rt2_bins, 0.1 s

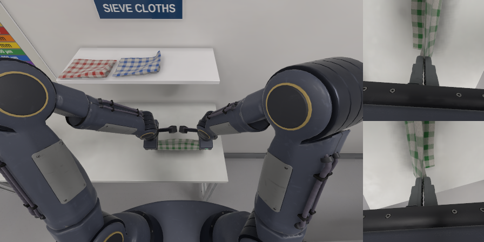R 423 -91 127, 32 0 -95, 95 0 32, 2. L 422 117 127, 32 0 -95, -95 0 -32, 2. Base. Head 0 52. Camera 48 0 748, 61 0 -79, 0 -100 0

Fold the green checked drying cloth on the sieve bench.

0 122 129 123 128 129 128 255 123 128 122 128 129 128 255 128 128 128 128 128
